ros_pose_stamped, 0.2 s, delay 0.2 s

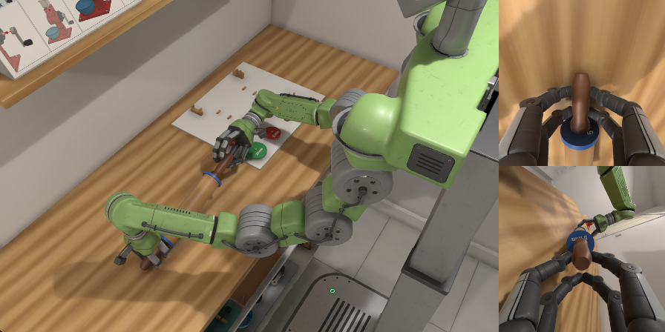R 536 40 88, 0 98 -18, 37 16 91, 21, tips 19 -18 146, 18 18 146, -18 6 146, -18 -5 146. L 523 386 23, 1 -17 -98, 100 -1 1, 20, tips 18 16 146, 18 -20 145, -18 -19 146, -18 15 145. Base. Camera -81 832 1171, 36 -56 -74, -83 -55 1
right_pose: {position: {x: 0.5356, y: 0.0402, z: 0.0876}, orientation: {x: -0.146, y: -0.753, z: -0.630, w: 0.119}}
right_gripper: {position: 0.0207}
right_thumb: {thumb_x: 0.0188, thumb_y: -0.0184, thumb_z: 0.1461}
right_index: {index_x: 0.0184, index_y: 0.0182, index_z: 0.1460}
right_middle: {middle_x: -0.0184, middle_y: 0.0057, middle_z: 0.1459}
right_ring: {ring_x: -0.0184, ring_y: -0.0049, ring_z: 0.1459}
left_pose: {position: {x: 0.5226, y: 0.3859, z: 0.0228}, orientation: {x: 0.707, y: 0.702, z: -0.057, w: 0.066}}
left_gripper: {position: 0.0198}
left_thumb: {thumb_x: 0.0180, thumb_y: 0.0161, thumb_z: 0.1458}
left_index: {index_x: 0.0184, index_y: -0.0196, index_z: 0.1449}
left_middle: {middle_x: -0.0184, middle_y: -0.0186, middle_z: 0.1464}
left_ring: {ring_x: -0.0184, ring_y: 0.0149, ring_z: 0.1452}
base: {forward: 0.0000, left: 0.0000, turn_left: 0.000}

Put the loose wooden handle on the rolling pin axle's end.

right_pose: {position: {x: 0.5249, y: 0.0414, z: 0.0759}, orientation: {x: -0.450, y: -0.625, z: -0.531, w: 0.353}}
right_gripper: {position: 0.0049}
right_thumb: {thumb_x: 0.0185, thumb_y: 0.0037, thumb_z: 0.1364}
right_index: {index_x: 0.0154, index_y: -0.0131, index_z: 0.1303}
right_middle: {middle_x: -0.0184, middle_y: -0.0241, middle_z: 0.1268}
right_ring: {ring_x: -0.0184, ring_y: 0.0247, ring_z: 0.1268}
left_pose: {position: {x: 0.5207, y: 0.3836, z: 0.0136}, orientation: {x: 0.706, y: 0.702, z: -0.065, w: 0.068}}
left_gripper: {position: 0.0050}
left_thumb: {thumb_x: 0.0184, thumb_y: -0.0062, thumb_z: 0.1345}
left_index: {index_x: 0.0184, index_y: 0.0124, index_z: 0.1299}
left_middle: {middle_x: -0.0184, middle_y: 0.0143, middle_z: 0.1294}
left_ring: {ring_x: -0.0184, ring_y: -0.0149, ring_z: 0.1294}
